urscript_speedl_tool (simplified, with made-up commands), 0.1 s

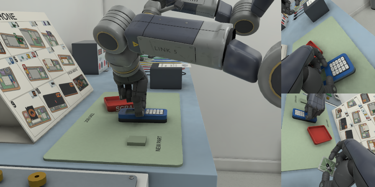R 14 138 900, 7 100 -6, -63 0 -78, 19, tips 16 23 107, 17 69 108, 6 45 63, -10 43 56, -22 42 51. L 0 225 633, 9 100 -1, -10 0 -99, 13, tips 17 -27 105, 17 -67 107, 6 -44 68, -10 -41 60, -22 -40 55. Base. Camera 243, 0 26 96, 100 2 0

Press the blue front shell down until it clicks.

right: speedl(in_tool([0.025, 0.091, 0.020, 0.00, 0.00, -0.04]), a=5)
right: rq_move(246)
right: set_thumb([0.000, 0.000, 0.000])
right: set_index([0.000, 0.000, 0.000])
right: set_middle([0.000, 0.000, 0.000])
right: set_ring([0.000, 0.000, 0.000])
right: set_little([0.000, 0.000, 0.000])
left: speedl(in_tool([0.002, 0.003, -0.059, 0.00, 0.00, 0.00]), a=5)
left: rq_move(202)
left: set_thumb([0.000, 0.046, 0.065])
left: set_index([-0.010, -0.058, 0.066])
left: set_middle([0.000, 0.001, 0.023])
left: set_ring([0.000, 0.000, 0.000])
left: set_little([0.005, 0.008, 0.017])
set_base([0.000, 0.000, 0.00])
